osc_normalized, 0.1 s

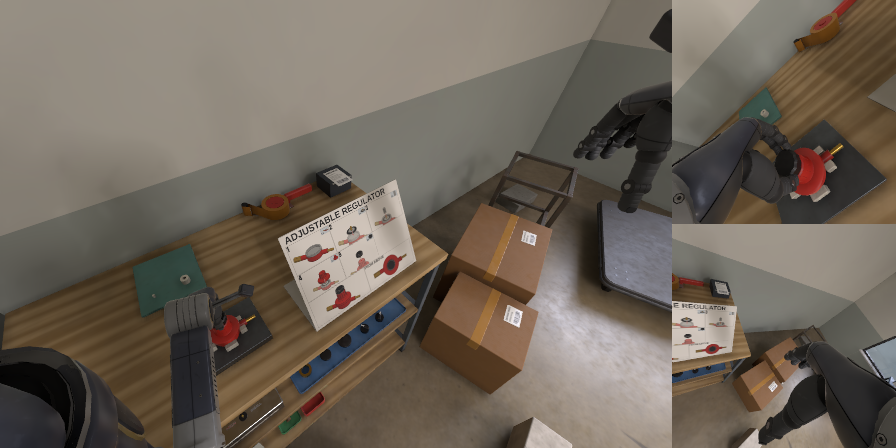R 481 -258 576, 0 0 -100, 100 0 0, 96, tips 15 -12 123, 21 106 124, 4 106 125, -13 107 122, -28 104 102. L 386 380 117, -1 -1 -100, -73 -68 1, 33, tips 15 -23 124, 24 -71 125, 7 -72 125, -10 -42 56, -22 -42 51. Base. Head 12 44. Camera 112 15 780, 70 15 -70, 21 -98 0

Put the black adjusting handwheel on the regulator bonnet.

[0.000, 0.000, 0.000, 0.000, 0.000, 0.000, -1.00, 0.000, 0.000, 0.000, 0.000, 0.000, 0.000, 0.000, 0.000, 0.000, 0.000, 0.000, 0.000, 0.000, 0.000, 0.000, 0.000, 0.000, 0.000, 0.005, -0.010, -0.275, 0.60, 0.000, 0.000, 0.000, 0.000, 0.000, 0.000, 0.000, 0.000, 0.000, 0.000, 0.000, 0.000, 0.000, 0.000, 0.000, 0.000, 0.000, 0.000, 0.000, 0.000]
